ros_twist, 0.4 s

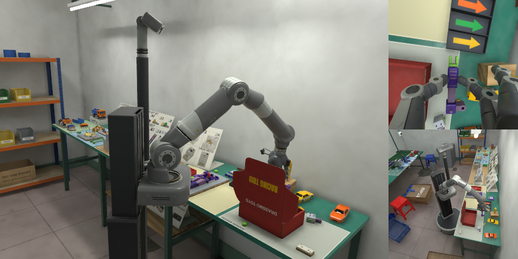R 601 310 928, -5 19 -98, 67 74 11, 18, tips 0 -23 175, 30 94 176, 0 19 177, -30 95 177. Base. Camera 200 -1150 1558, -2 97 -24, 100 3 3

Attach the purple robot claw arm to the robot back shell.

twist: {linear: {x: -0.164, y: 0.111, z: 0.001}, angular: {x: 0.00, y: 0.00, z: 0.70}}
gripper: {position: 0.003}
thumb: {thumb_x: 0.000, thumb_y: 0.000, thumb_z: 0.000}
index: {index_x: 0.000, index_y: 0.000, index_z: 0.000}
middle: {middle_x: 0.000, middle_y: 0.000, middle_z: 0.000}
ring: {ring_x: 0.000, ring_y: 0.000, ring_z: 0.000}
cmd_vel: {linear: {x: 0.000, y: 0.000}, angular: {z: 0.000}}
